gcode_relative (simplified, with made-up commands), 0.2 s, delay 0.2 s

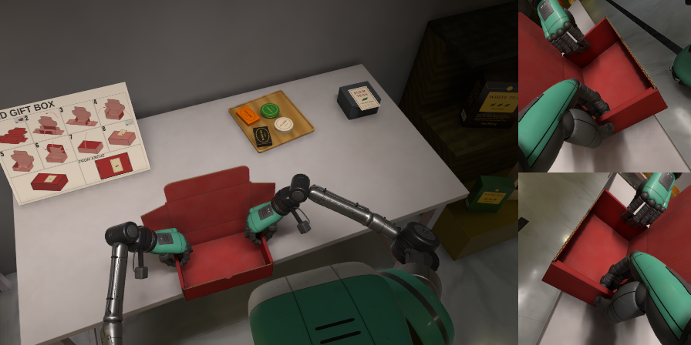R 484 -172 61, 0 -1 -100, 36 93 -1, 5, tips 15 35 123, 20 54 124, 4 56 124, -13 56 122, -27 57 109. L 559 58 63, 1 0 -100, 25 97 0, 5, tips 15 -37 124, 21 -56 125, 4 -58 124, -12 -58 121, -28 -59 109. Base. Camera -18 216 1174, 50 -37 -78, -59 -81 1

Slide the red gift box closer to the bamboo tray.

T1 G91 G1 X15.5 Y17.8 Z-0.4 A-0.4 B0.0 C6.3 S0.0
T1 M100 (thumb) -0.3 -1.0 0.1
T1 M100 (index) 0.3 1.4 0.2
T2 G91 G1 X-11.2 Y22.0 Z0.1 A-0.2 B-0.1 C6.3 S0.0
T2 M100 (thumb) -0.4 2.0 0.6
T2 M100 (index) -0.3 -1.1 0.7
